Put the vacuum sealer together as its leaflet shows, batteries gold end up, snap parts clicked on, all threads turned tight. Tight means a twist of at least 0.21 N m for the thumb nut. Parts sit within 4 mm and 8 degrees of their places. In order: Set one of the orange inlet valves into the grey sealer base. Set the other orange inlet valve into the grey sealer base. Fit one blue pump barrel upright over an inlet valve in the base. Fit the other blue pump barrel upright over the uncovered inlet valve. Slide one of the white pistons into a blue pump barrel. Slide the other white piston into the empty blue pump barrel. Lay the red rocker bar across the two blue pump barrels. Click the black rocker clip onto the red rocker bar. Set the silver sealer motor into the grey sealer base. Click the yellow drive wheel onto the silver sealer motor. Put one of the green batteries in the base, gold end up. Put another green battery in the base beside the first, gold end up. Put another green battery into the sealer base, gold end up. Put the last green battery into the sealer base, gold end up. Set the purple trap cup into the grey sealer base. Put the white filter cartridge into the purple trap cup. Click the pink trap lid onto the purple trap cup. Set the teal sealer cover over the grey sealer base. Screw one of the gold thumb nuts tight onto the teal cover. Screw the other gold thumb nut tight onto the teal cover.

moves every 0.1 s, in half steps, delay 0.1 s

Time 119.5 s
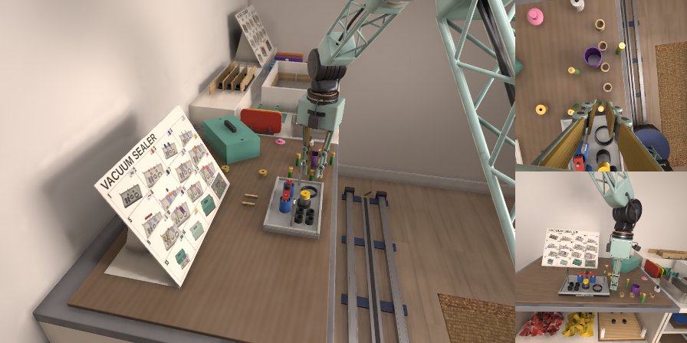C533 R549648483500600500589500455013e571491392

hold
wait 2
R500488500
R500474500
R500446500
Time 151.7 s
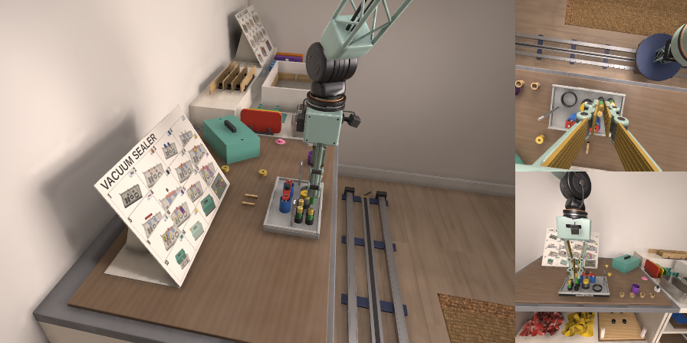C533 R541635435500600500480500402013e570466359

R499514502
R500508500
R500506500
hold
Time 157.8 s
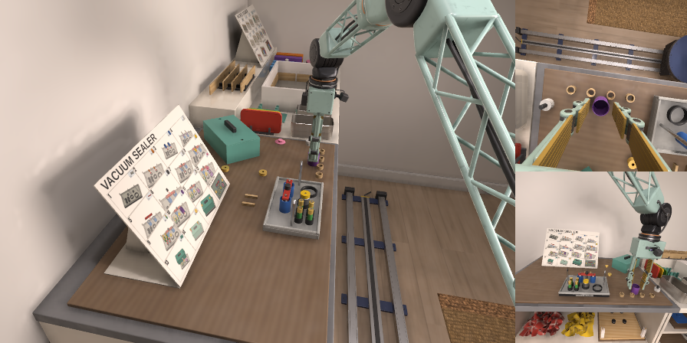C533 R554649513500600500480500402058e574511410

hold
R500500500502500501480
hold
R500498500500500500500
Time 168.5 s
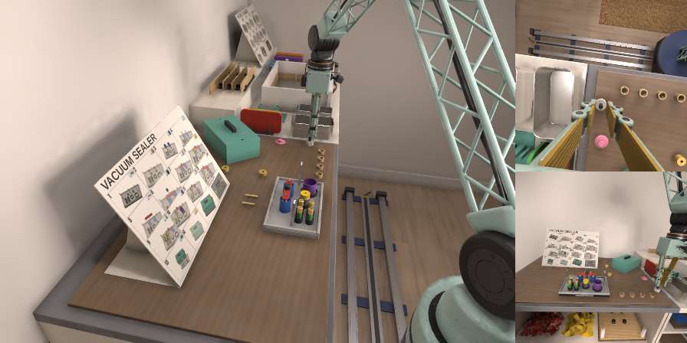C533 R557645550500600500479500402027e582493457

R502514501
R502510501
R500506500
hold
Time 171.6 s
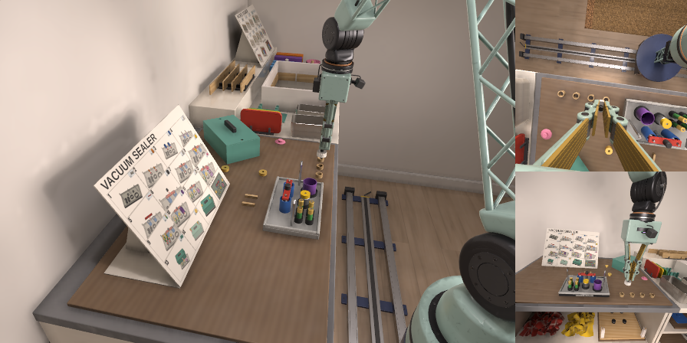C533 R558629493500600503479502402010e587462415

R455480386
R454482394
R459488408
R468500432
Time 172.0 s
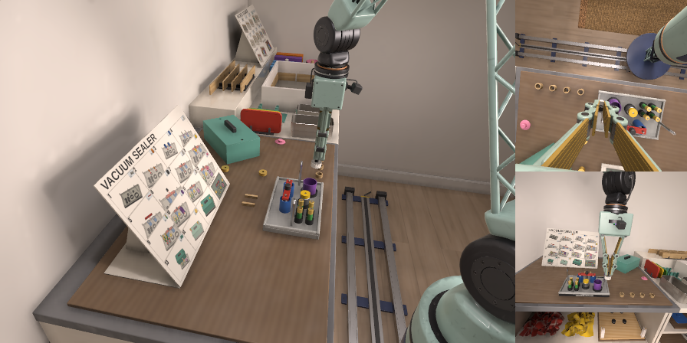C533 R548625468500600502479502402010e585454395

R480512456
R489524480
R495528494
R498524501
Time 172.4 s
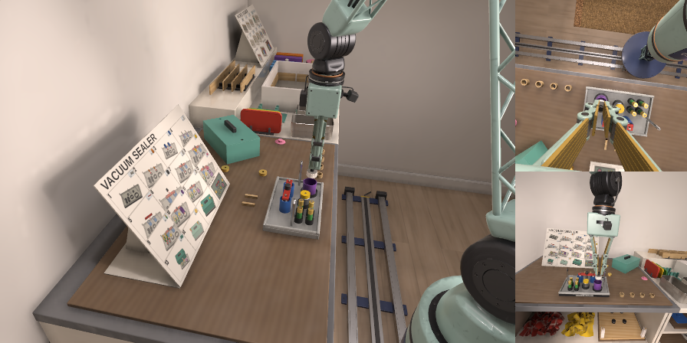C533 R545628462500600501479501402010e583454393

R499516502
R500506500
R500504500
hold
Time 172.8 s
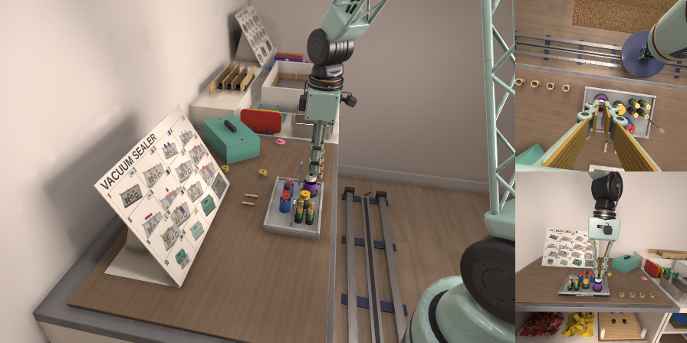C533 R545631462500600500479500402010e582455397

R500502500
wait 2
R500504500
R498506499
R498508499
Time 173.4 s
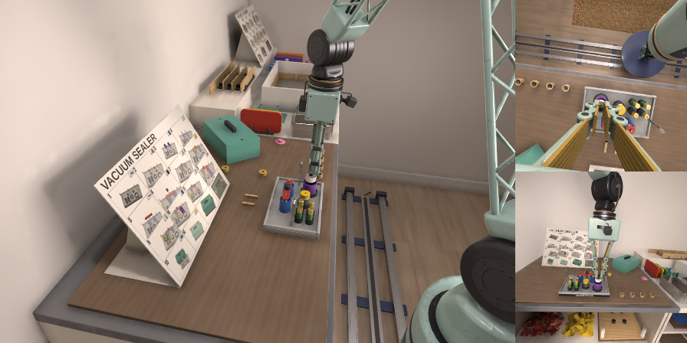C533 R545632462500600500479500402010e581455397

R500508500
R500510500
R500510500
hold
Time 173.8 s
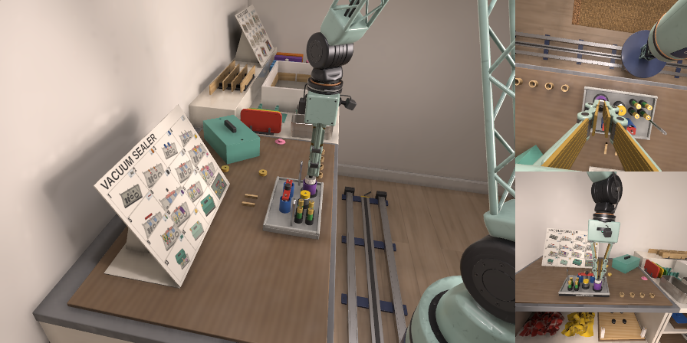C533 R545634462500600500479500402010e581456399

hold
hold
hold
R500512500
R500522500
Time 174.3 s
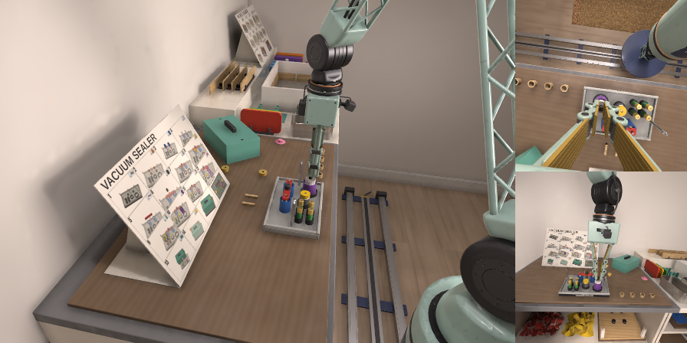C533 R545634462500600500479500402010e580456399

R499528502
R500524500
R500518500
R500510500500500500509
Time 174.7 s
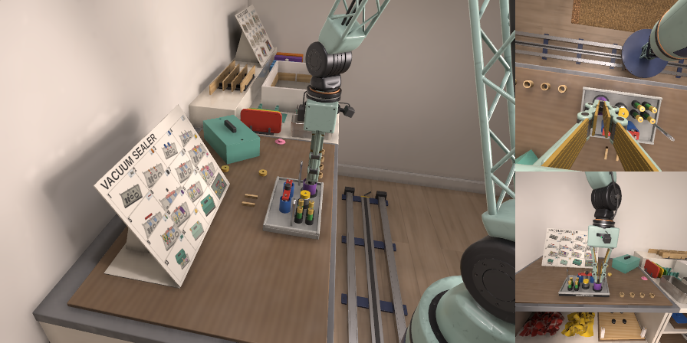C533 R545640462500600500479500402010e578458403

hold
hold
hold
hold
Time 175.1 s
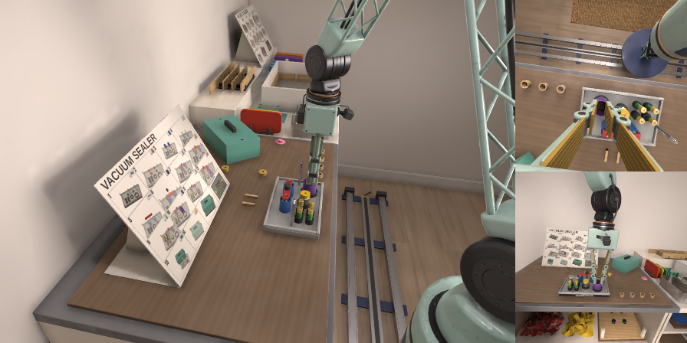C533 R545640462500600500479500402020e578459404

hold
R500486500
R500468500500500500514
R500438500
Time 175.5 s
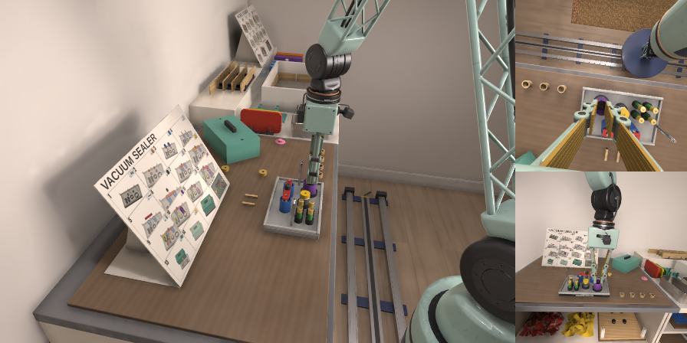C533 R545637462500600500479500402020e579457401

R498422508
R493422529
R489440559
R483466593
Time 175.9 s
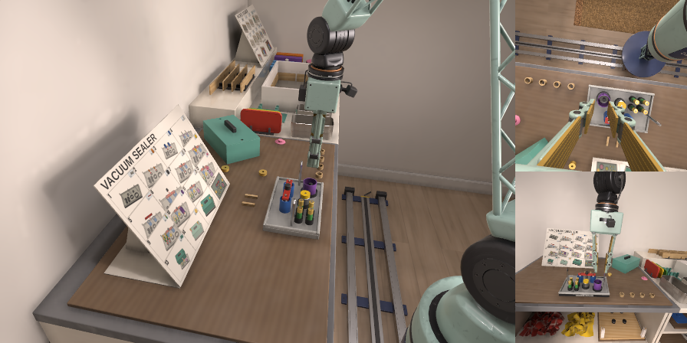C533 R543622468500600500479500402034e584454394

R477486618
R473500632
R473504632
R474504630
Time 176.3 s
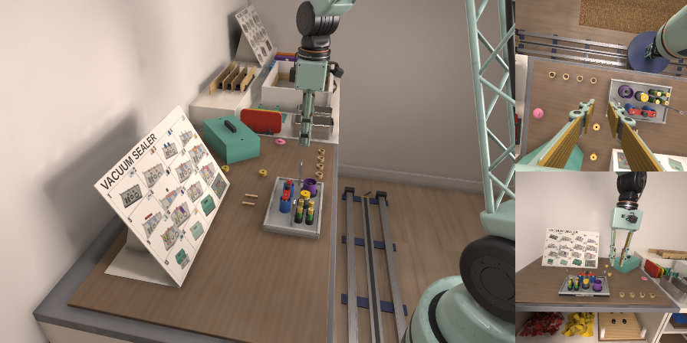C533 R539620493500600498479498402034e579462411

R473504632
R475504632
R473504632
R473504634
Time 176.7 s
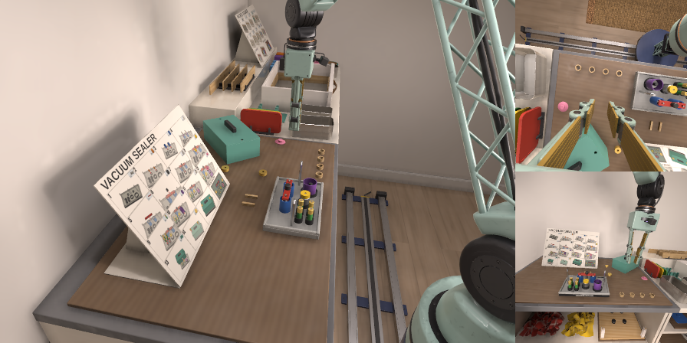C533 R534620516500600497479498402034e575470425

R475506632
R475516624
R478534610
R484566583
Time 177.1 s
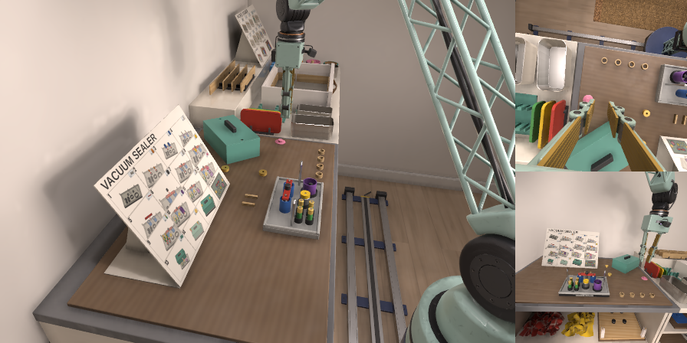C533 R528622545501600497479497402034e569489448

R490596553
R495608524
R498604508
R500578500
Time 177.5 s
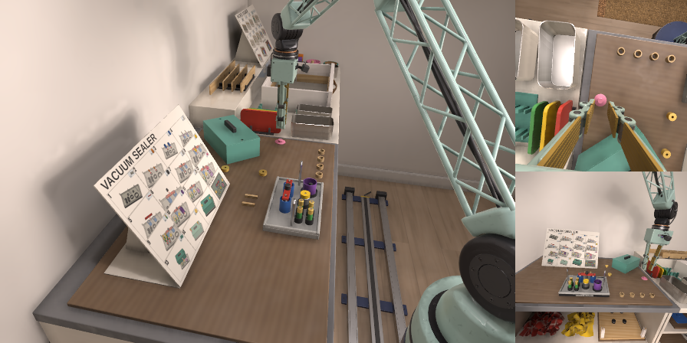C533 R527642552500600498479498402034e565500458

R500552500
R501526498
R500512500
hold
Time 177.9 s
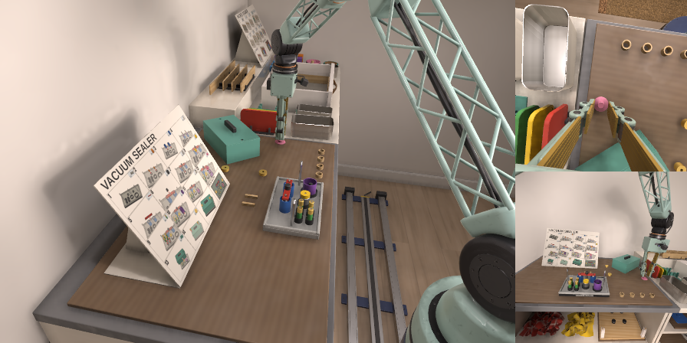C533 R527649552500600499479499402034e565503459

hold
R500502500
hold
hold
hold
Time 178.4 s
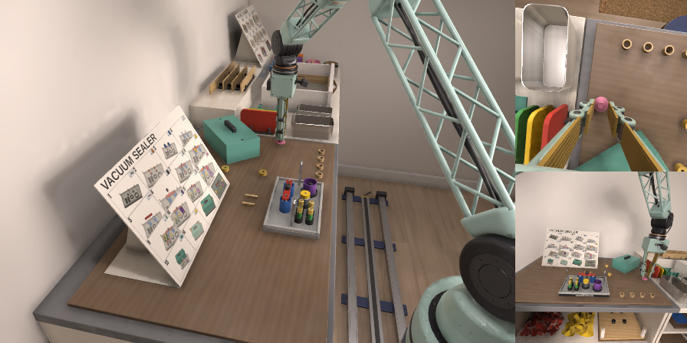C533 R527650552500600500479500402034e565502459

R500506500
R500512500
R500518500
R500516500
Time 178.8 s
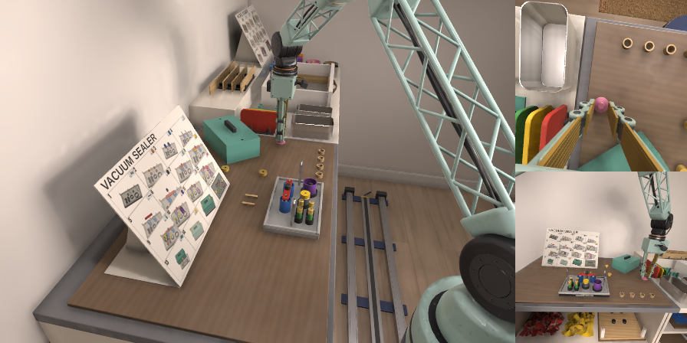C533 R527651552500600500479500402034e564503460

R500512500
R500508500
hold
hold
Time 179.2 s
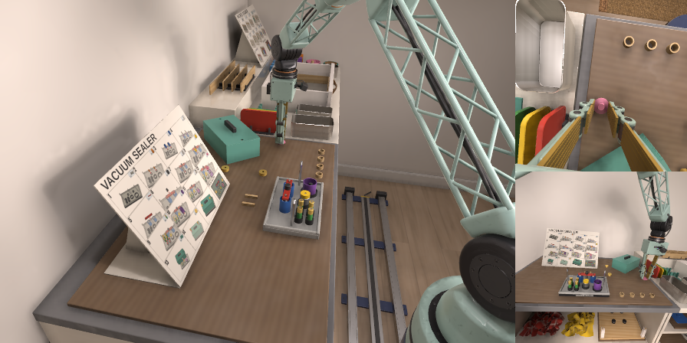C533 R527654552500600500479500402034e564504461

R500500500500500500466
hold
hold
hold
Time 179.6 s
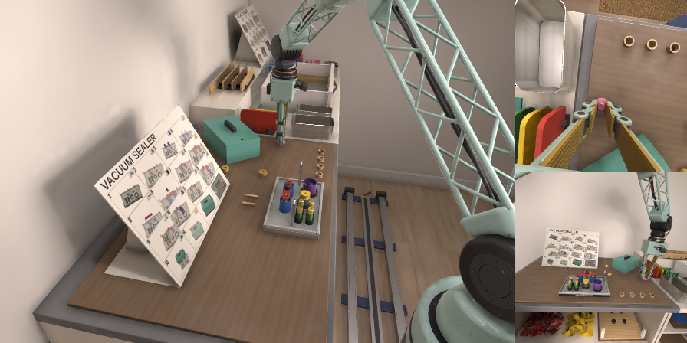C533 R526654552500600500479500402017e564504461

hold
hold
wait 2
R500488500
R500470500
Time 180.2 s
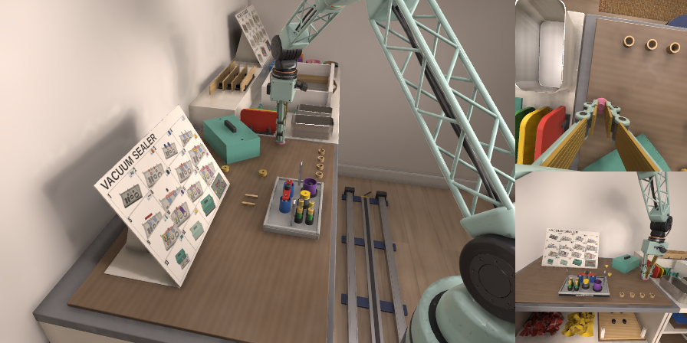C533 R526654552500600500479500402016e564504461

R500442500
R498418499
R499396498
R500386494
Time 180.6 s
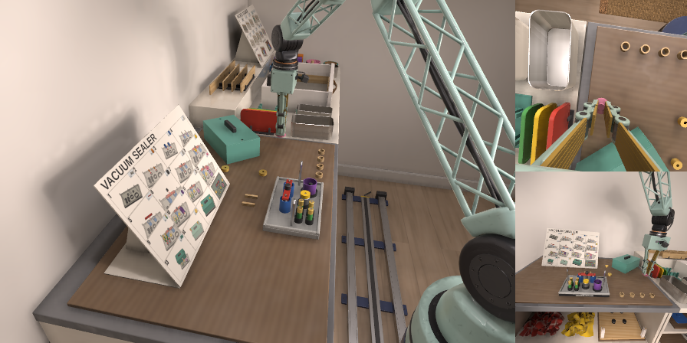C533 R526640552500600500479500402016e566497455

R506396475
R510418453
R515450421
R518474397
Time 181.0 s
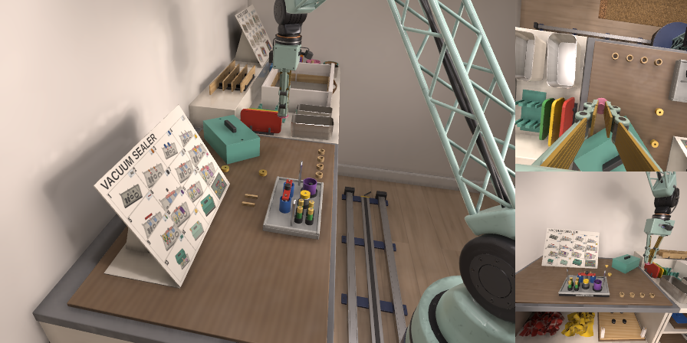C533 R527622547499600501479501402016e569488447

R521490381
R522496377
R522500377
R523500380
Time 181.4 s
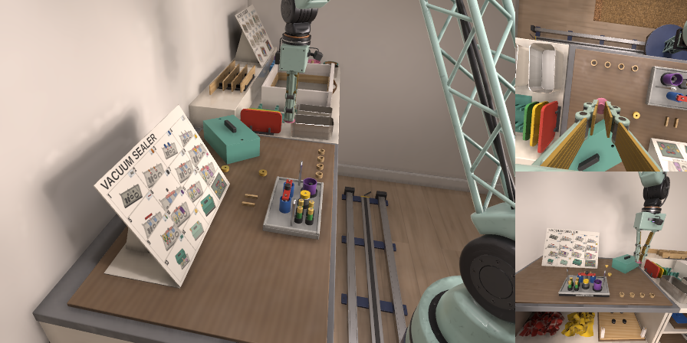C533 R532619521499600502479502402016e575470425

R523500380
R522500377
R522500377
R524500378
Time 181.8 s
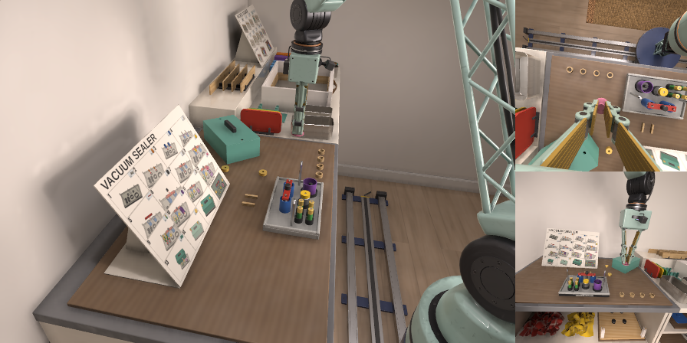C533 R537619498499600502479502402016e578463413

R523502380
R520506383
R518518399
R515536421
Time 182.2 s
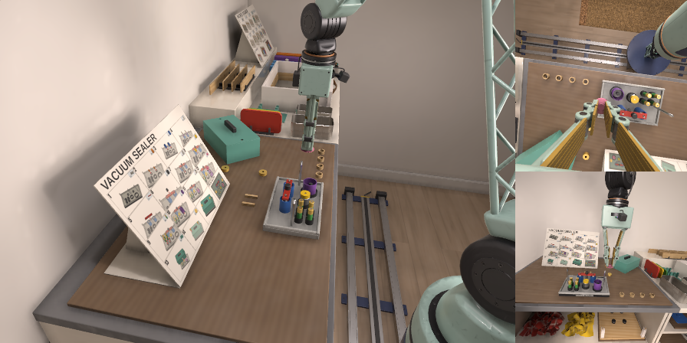C533 R541619473499600502479502402016e583454396

R509558455
R504570480496500499500
R499560496
R500540500
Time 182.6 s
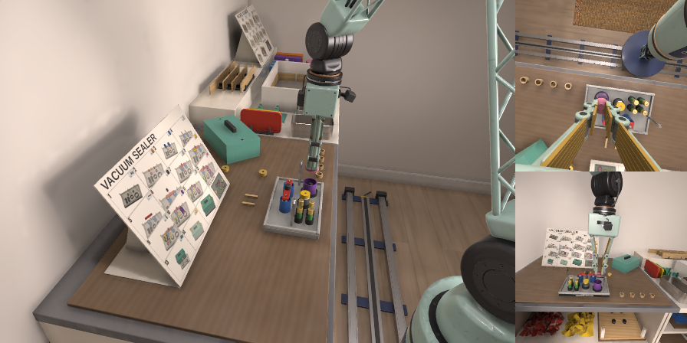C533 R544632462500600500479500402016e580456398

R500522500
R499514502
R500508500
hold
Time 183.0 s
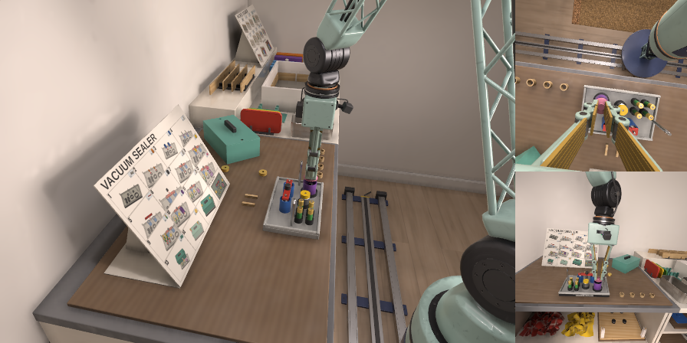C533 R544636462500600500479500402016e579457401

R500504500
hold
hold
hold
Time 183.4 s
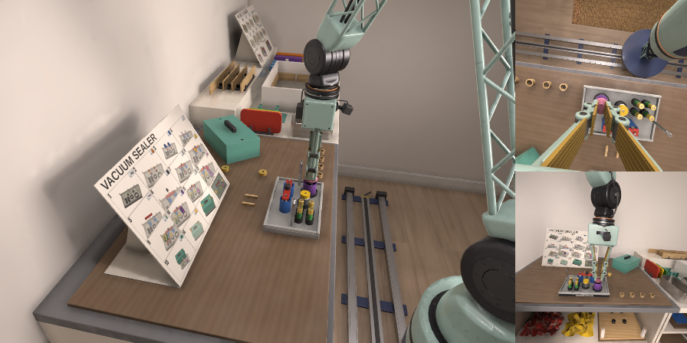C533 R544637462500600500479500402016e579457401

R500502500
R500506500
R500508500
R500508500
R500508500
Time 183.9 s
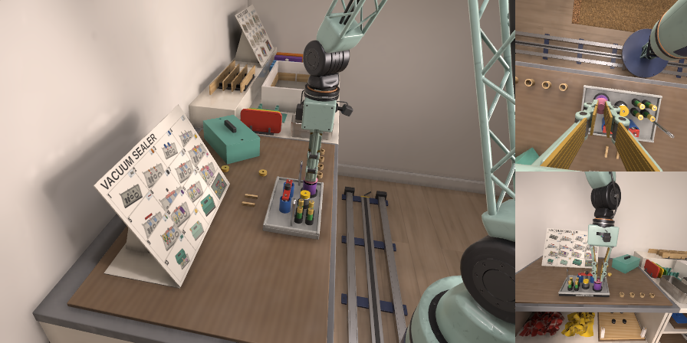C533 R544638462500600500479500402016e578458402

R500510500
hold
hold
R500504500
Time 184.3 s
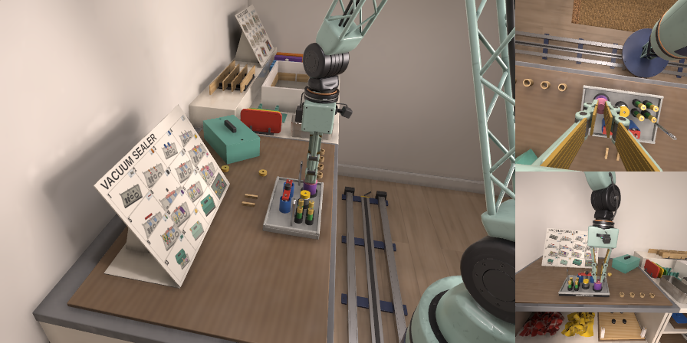C533 R544639462500600500479500402016e578458403

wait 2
R500512500
R500520500
R500526500
R500532500
R500532500
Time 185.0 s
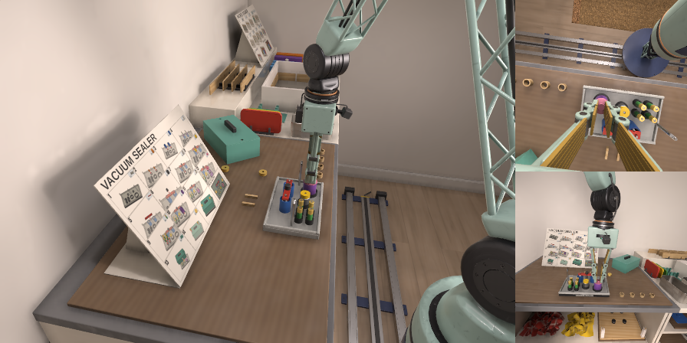C533 R544639462500600500479500402016e577458403

hold
hold
R500514500
R500504500
R500502500
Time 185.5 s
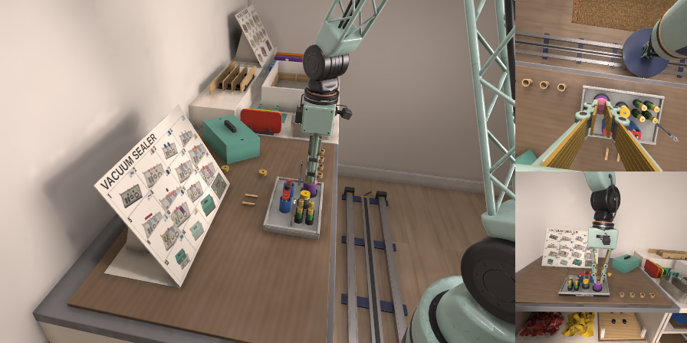C533 R544640462500600500479500402016e577459403

R500502500500500500511
hold
hold
R500502500
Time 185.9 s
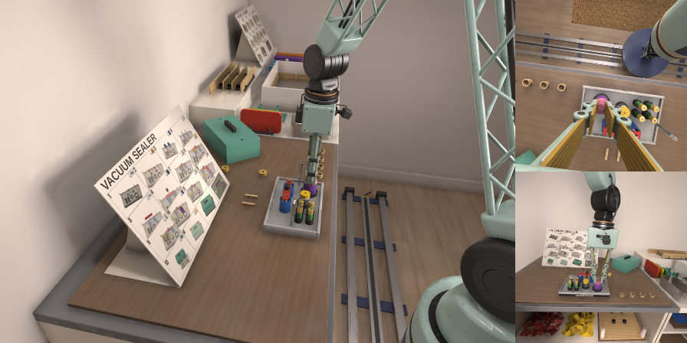C533 R544640462500600500479500402026e577459403

hold
hold
R500490500
R500472500500498500505
R500444500500494500500
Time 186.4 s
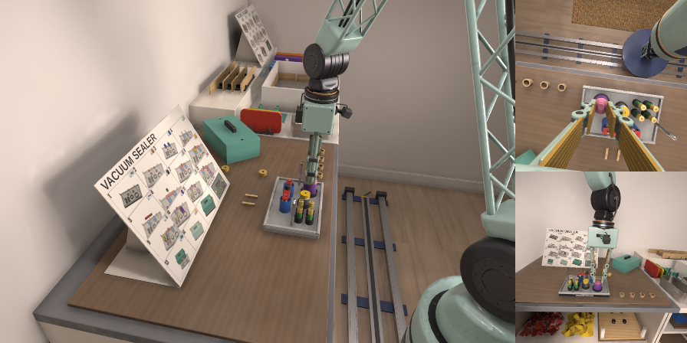C533 R544637462500600500480500402027e579458401

R497426503500488500500
R484424518500478500500
R468438538498468499500
R447464566498454499500
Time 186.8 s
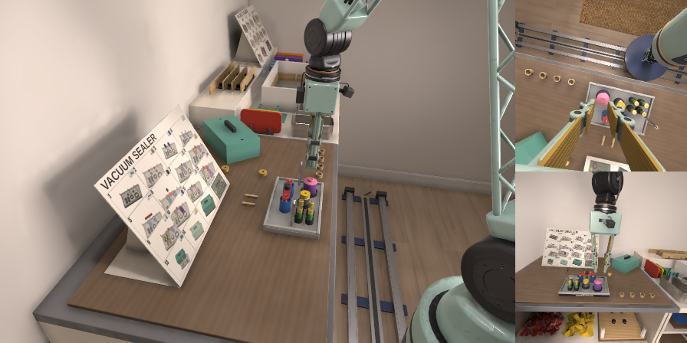C533 R540622466500600501495501400032e582454394

R431484586498440499500
R421496595500430500500
R422502594500426500500
R427502589502424501500
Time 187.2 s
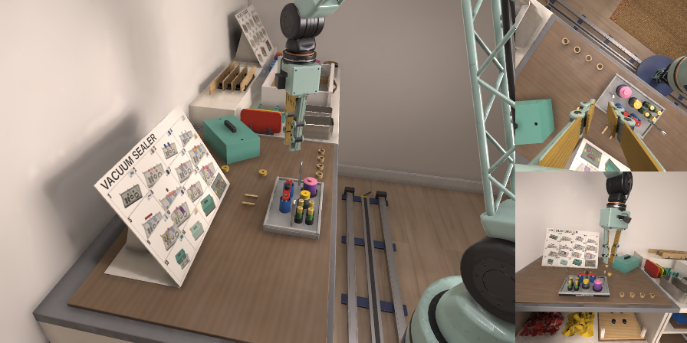C533 R526620484501600499541499409032e573461407

R428504587501424502500
R431502584503426503500
R431504584503426503500
R432504582503424503500
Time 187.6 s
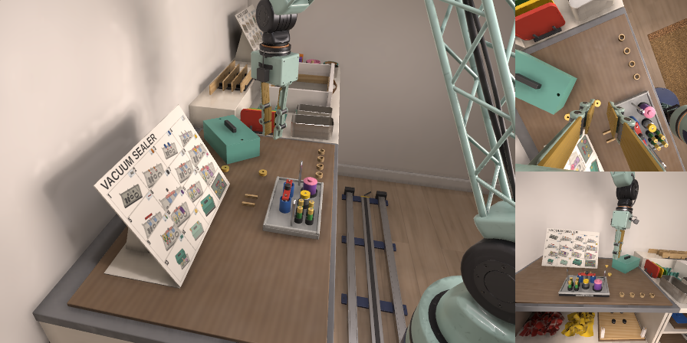C533 R511620501502600499582498443032e563471419

R433502584503424503500
R431502586503424505500
R427502589503424505500
R424504594503426503500
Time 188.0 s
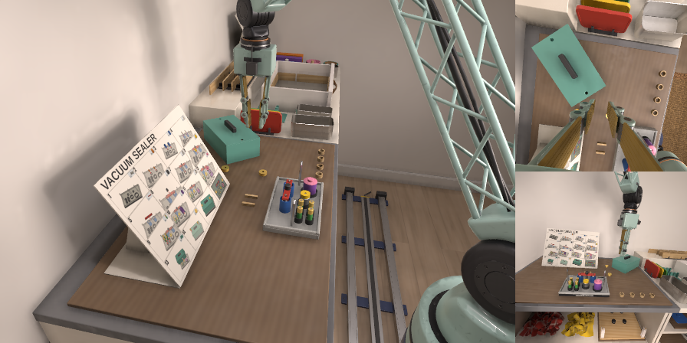C533 R497620518501600498600499494032e554482432

R421504597503430503500
R424508592503438503500
R432512582503450503500
R449522560505466504500
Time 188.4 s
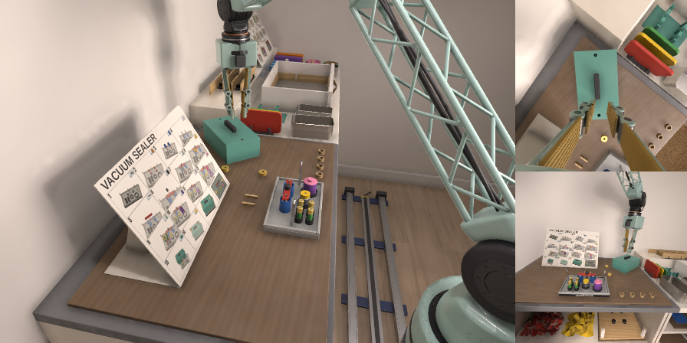C533 R484620535502600498594499534032e546495442

R468530536505478504500
R487532517505488504500
R496530505503494503500
R500524500
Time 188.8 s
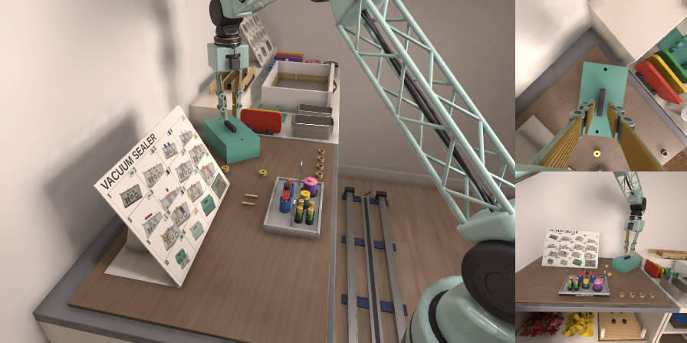C533 R478626542501600499588500548032e540505449

R500514500
R500506500
hold
R499502502
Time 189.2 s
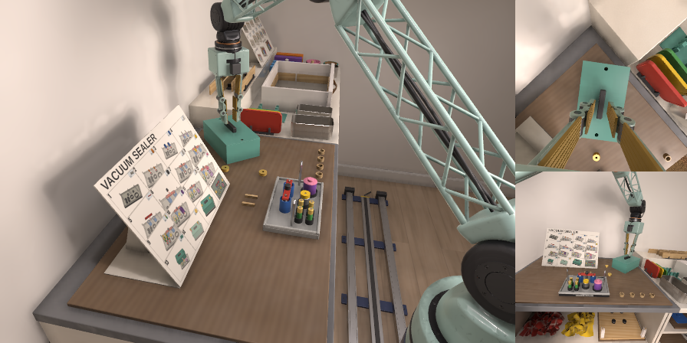C533 R478629542500600500588500548032e540506449

hold
R500502500
hold
hold
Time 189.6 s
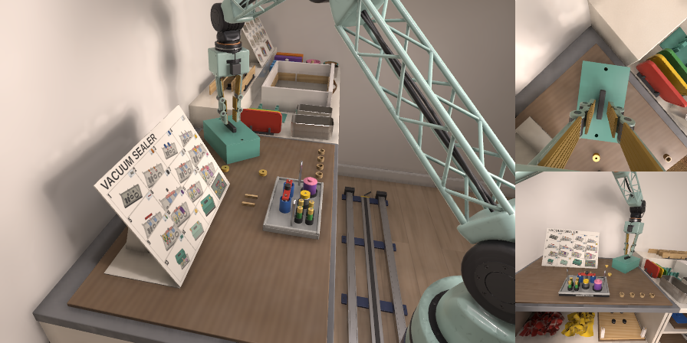C533 R478629542500600500588500548032e540506449

hold
R500512500
R500524500
R500534500
R500530500
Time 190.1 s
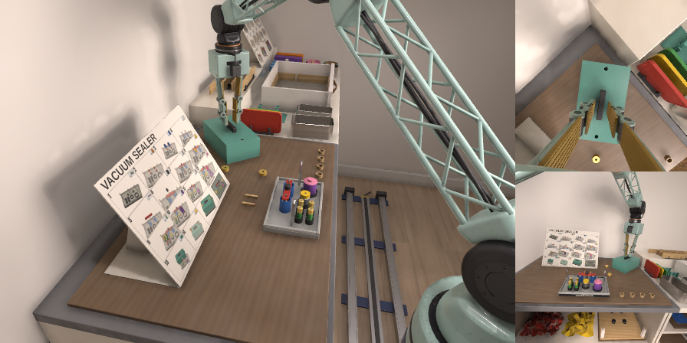C533 R478632542500600500588500548032e540507450

R500518500
R500508500
R500502500
R500502500500500500468
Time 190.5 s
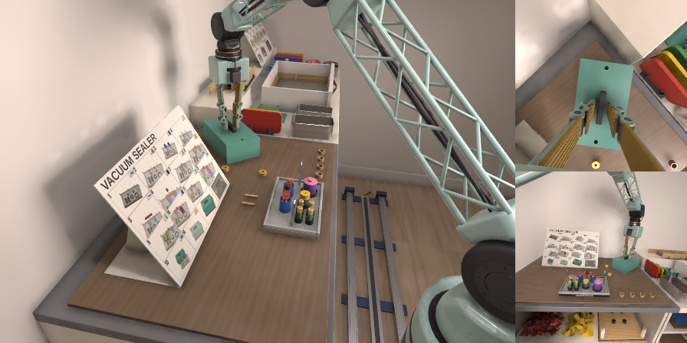C533 R478635542500600500588500548032e539508451

hold
hold
hold
hold
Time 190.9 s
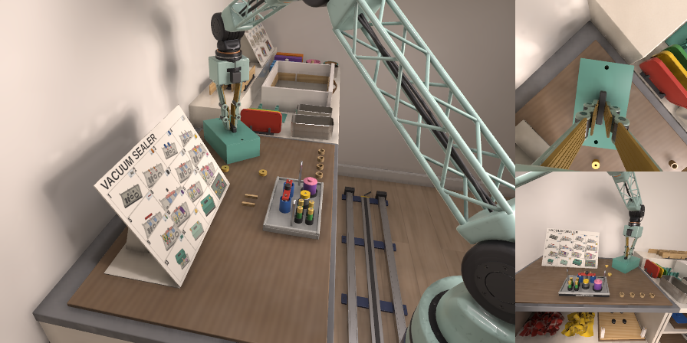C533 R478636542500600500588500548015e539508451

hold
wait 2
R500486500
R500468500
R501442496500502500500
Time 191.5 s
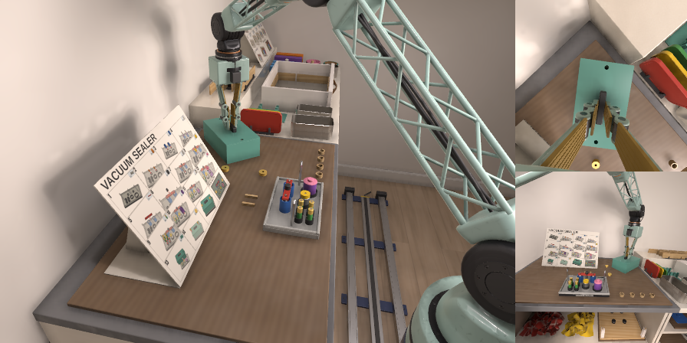C533 R478634542500600500588500548015e540507450

R506426487500506500500
R523426459500510500500
R540438430500514500500
R555454406500516500500
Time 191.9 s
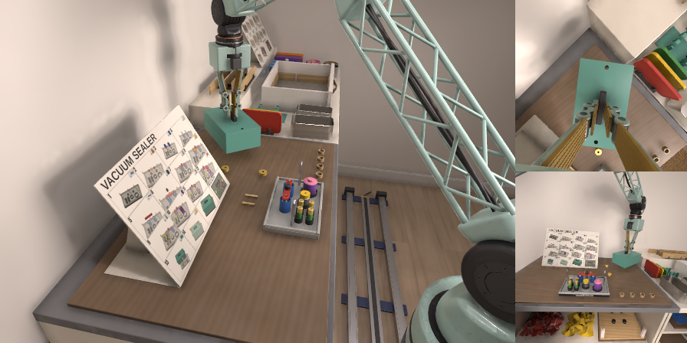C533 R481621536500600500590500543015e545495441

R563462394498520499500
R564470390497524497500
R565470388495526496500
R565472388493526496500
